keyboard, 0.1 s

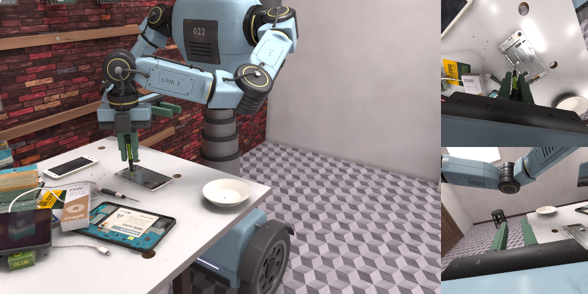R -137 308 980, 84 0 -54, -54 1 -84, 28. L -215 351 775, 0 100 0, 100 0 7, 14. Camera 427, 0 39 92, 100 0 0

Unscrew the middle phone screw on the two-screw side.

L> q10 x14
